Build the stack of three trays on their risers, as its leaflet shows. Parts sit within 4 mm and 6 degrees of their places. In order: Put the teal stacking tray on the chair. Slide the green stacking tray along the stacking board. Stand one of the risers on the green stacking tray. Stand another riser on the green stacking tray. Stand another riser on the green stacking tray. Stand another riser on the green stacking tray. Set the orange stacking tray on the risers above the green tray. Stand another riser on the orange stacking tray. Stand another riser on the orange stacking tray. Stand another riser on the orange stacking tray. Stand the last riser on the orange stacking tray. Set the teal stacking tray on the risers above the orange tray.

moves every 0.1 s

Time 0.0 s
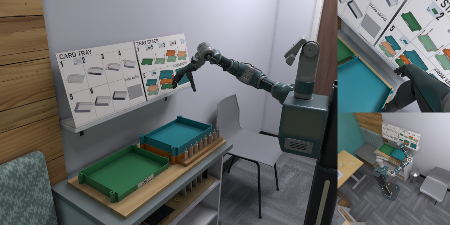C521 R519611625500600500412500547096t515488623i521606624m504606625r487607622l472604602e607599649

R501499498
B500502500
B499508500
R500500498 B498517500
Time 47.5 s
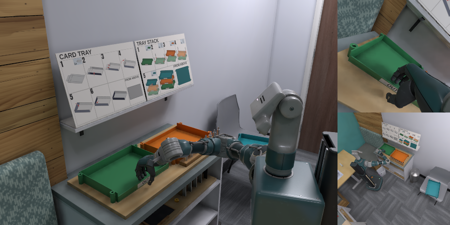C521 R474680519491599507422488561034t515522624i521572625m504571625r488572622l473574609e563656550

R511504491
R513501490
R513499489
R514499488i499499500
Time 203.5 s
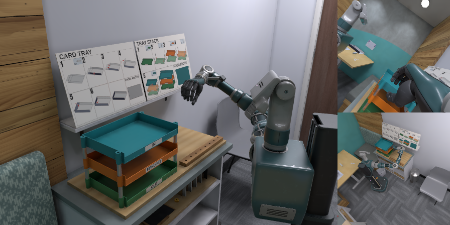C521 R526613580471576442463435433028t516525624i521568625m504568625r488569622l473570609e607629590

hold
hold
hold
hold
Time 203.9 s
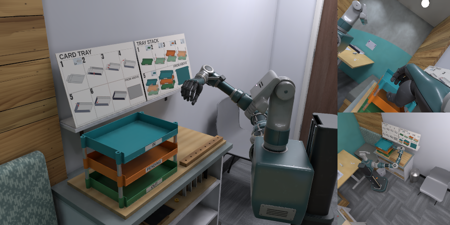C521 R526612580471576442463435433028t516525624i521568625m504568625r488569622l473570609e607629590

hold
hold
hold
hold
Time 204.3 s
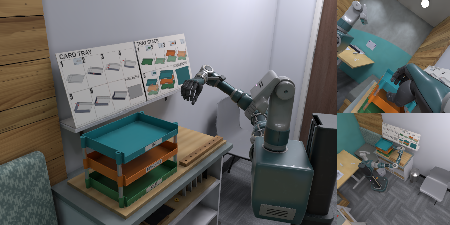C521 R526612580471576442463435433028t516525624i521568625m504568625r488569622l473570609e607629590

done
